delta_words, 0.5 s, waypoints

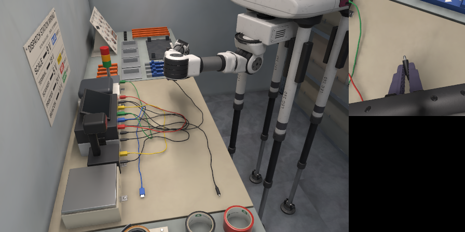R -45 727 1419, -29 90 32, 73 -1 69, 10. Base. Camera 1649, -1 57 82, 100 2 0

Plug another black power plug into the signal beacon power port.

R left 140 down 4 near 22 ccw 36 close 10 B500500500
